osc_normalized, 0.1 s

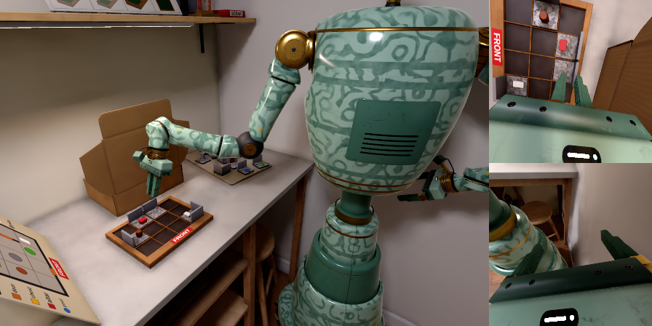R 112 -198 878, 55 65 -53, 83 -48 27, 110. L -119 677 913, -28 16 -95, 47 88 1, 17. Base. Camera -834 234 1411, 88 16 -45, 17 -98 -1

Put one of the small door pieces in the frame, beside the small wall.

[0.000, 0.000, 0.000, 0.000, 0.000, 0.000, -1.00, 0.125, -0.086, -0.005, 0.003, 0.001, -0.011, 0.70, 0.000, 0.000, 0.000]
